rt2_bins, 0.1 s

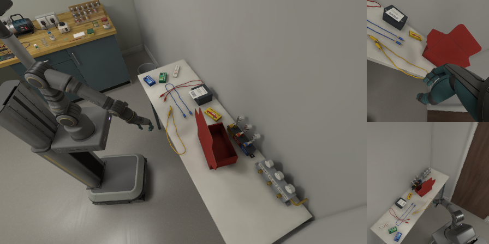R 437 -51 189, -10 2 -100, 99 -7 -10, 29, tips 13 19 105, 20 60 105, 5 60 105. Base. Camera 661 -632 1042, -1 58 -82, 100 -5 -6

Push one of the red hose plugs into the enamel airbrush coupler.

0 132 145 122 129 129 127 170 128 131 128 128 127 128 128 127 128 128 128 128
